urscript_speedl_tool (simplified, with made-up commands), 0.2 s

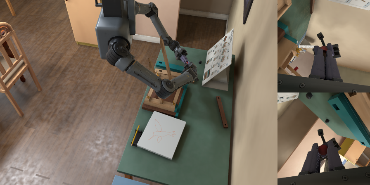R 351 1306 1415, 6 39 92, -66 71 -25, 20. L 340 1307 1449, 35 0 -94, 36 -92 13, 7. Base. Camera 1464, -2 75 66, 100 2 0

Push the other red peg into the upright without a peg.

right: speedl(in_tool([0.000, 0.000, 0.000, 0.00, 0.00, 0.00]), a=5)
right: rq_move(254)
left: speedl(in_tool([0.000, 0.000, 0.000, 0.00, 0.00, -0.01]), a=5)
left: rq_move(175)
set_base([0.000, 0.000, 0.00])
